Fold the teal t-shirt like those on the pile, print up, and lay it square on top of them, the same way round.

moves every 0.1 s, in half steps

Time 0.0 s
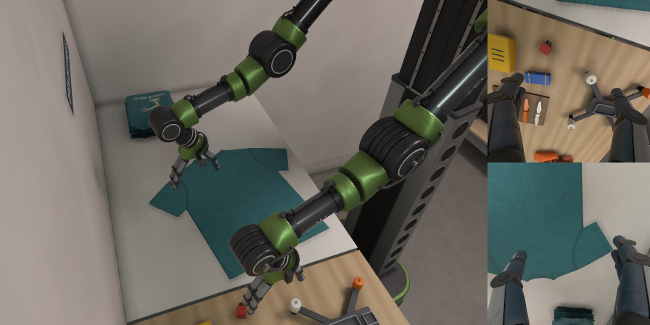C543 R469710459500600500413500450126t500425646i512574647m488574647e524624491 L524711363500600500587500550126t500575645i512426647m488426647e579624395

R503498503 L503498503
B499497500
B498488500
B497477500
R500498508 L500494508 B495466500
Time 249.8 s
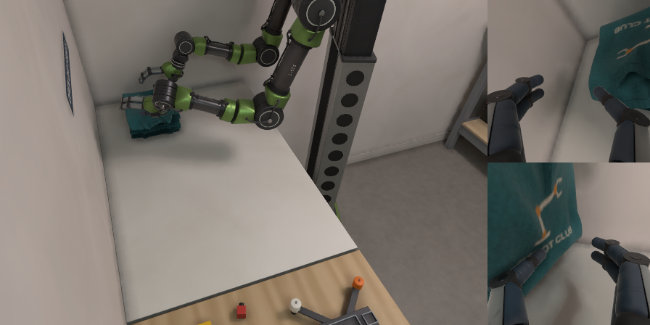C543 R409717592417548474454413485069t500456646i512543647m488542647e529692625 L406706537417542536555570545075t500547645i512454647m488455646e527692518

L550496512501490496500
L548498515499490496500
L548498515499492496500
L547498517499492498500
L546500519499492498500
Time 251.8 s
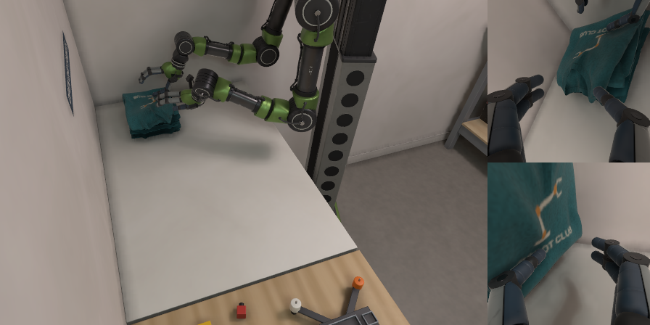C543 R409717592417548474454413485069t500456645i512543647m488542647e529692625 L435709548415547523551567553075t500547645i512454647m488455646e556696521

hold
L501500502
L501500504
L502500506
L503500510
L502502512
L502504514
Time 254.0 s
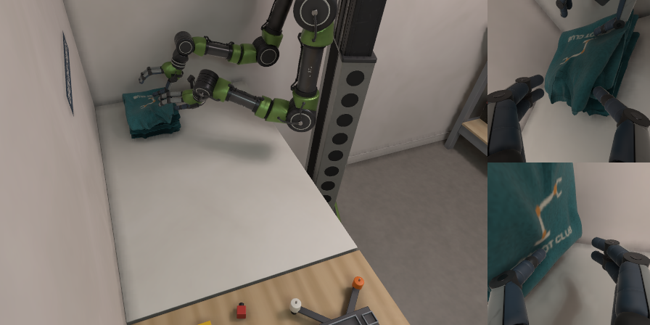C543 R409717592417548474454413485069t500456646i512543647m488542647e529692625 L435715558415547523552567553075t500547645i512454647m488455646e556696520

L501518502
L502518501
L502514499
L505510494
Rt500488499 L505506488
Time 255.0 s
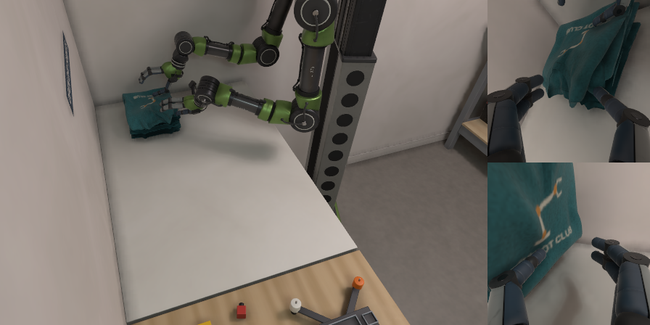C543 R409717592417548474454413485069t500456646i512543647m488542647e529692625 L436719554415547523552567553075t500547645i512454647m488455646e559696520

L506500486
L505494490
L504490493
L503484495
L501480496
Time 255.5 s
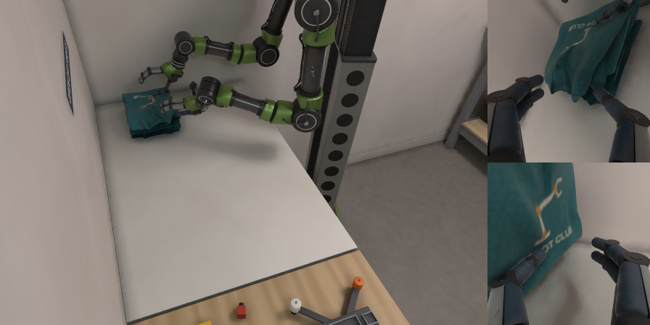C543 R409717592417548474454413485069t500456646i512543647m488542647e529692625 L437719552415547523551567553075t500547645i512454647m488455646e560695520

L501480496
L501480496
L501482496
L499482496
L499482496
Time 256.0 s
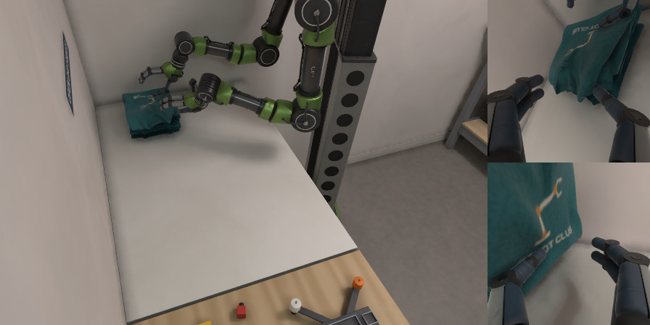C543 R409717592417548474454413485069t500456646i512543647m488542647e529692625 L437715551415547522551567553075t500547645i512454647m488455646e559696520

L497482497
L496484495
L496484495
L496486495
L497488497
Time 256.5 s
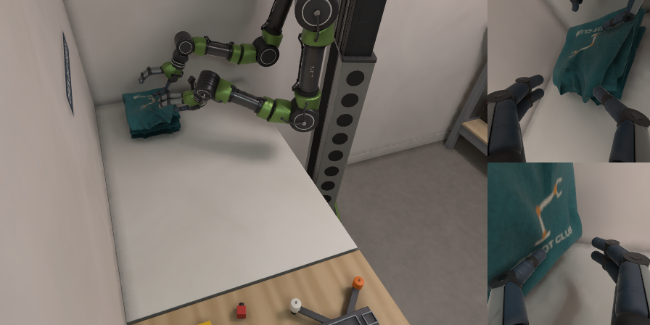C543 R409717592417548474454413485069t500456646i512543647m488542647e529692625 L436712550415547523551567553075t500547645i512454647m488455646e558696520

L498490499
Rt500487499
hold
L500498500
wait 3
Rt500488499 L500498500
L498498501
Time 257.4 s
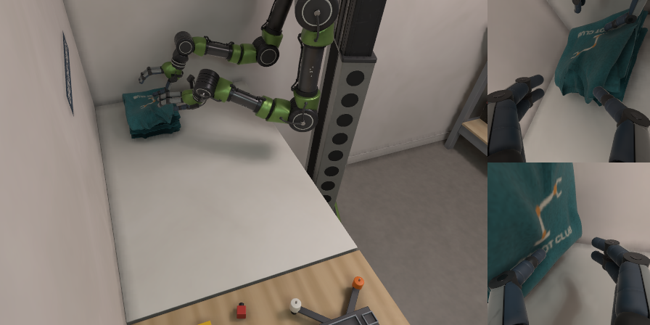C543 R409717592417548474454413485070t500456645i512543647m488542647e529692625 L436710550415547522551567553075t500547645i512454647m488455646e557696521

L496496501
L494494502501498502500
L492490500
L488490502501498504500
L486490502499498504500
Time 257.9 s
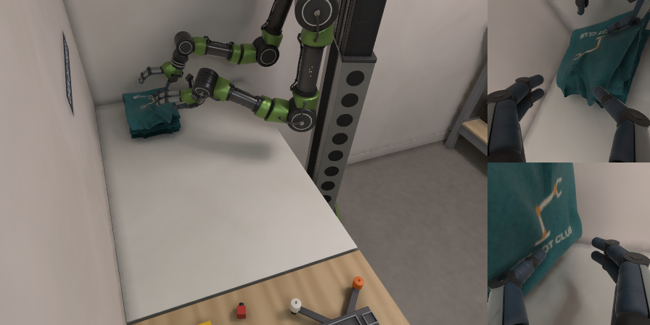C543 R409717592417548474454413485069t500456645i512543647m488542647e529692625 L434709550414546522550568554075t500547645i512454647m488455646e556696521

L484492503499496504500
L484492503499496504500
L484492503500496506500
L486494502
L487496504499498504500
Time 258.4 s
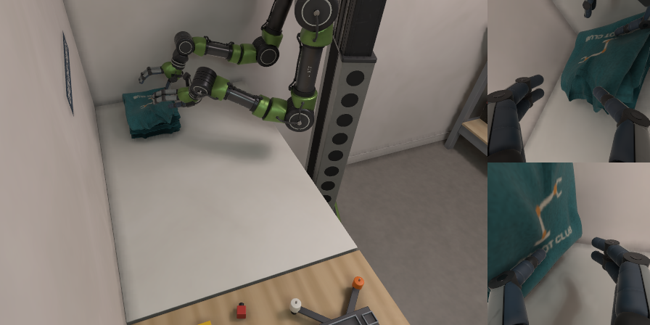C543 R409717592417548474454413485069t500456645i512543647m488542647e529692625 L431708550412543520547569555075t500547645i512454647m488455646e554696521

L485498505499498504500
L485502505499496504500
L485504507499496504500
L485508507499498504500
L485510507
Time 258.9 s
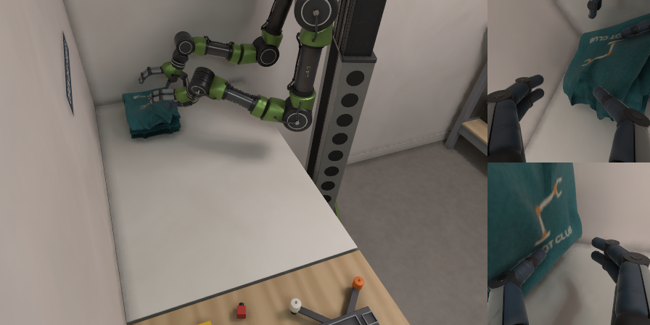C543 R409717592417548474454413485069t500456645i512543647m488542647e529692625 L428708551411541518544571556075t500547645i512454647m488455646e552696521

L487512504
Rt500488500 L490512503
L495512504
L499514502
L501516502
